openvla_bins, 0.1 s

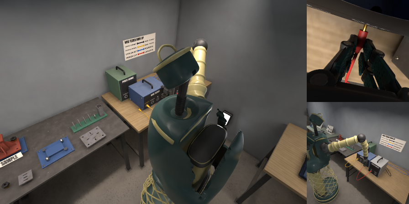R 142 -49 1705, -10 70 70, 74 -42 53, 15. Base. Camera 1124, 1 -77 -64

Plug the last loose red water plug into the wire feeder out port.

127 128 129 128 128 128 0 128 128 128
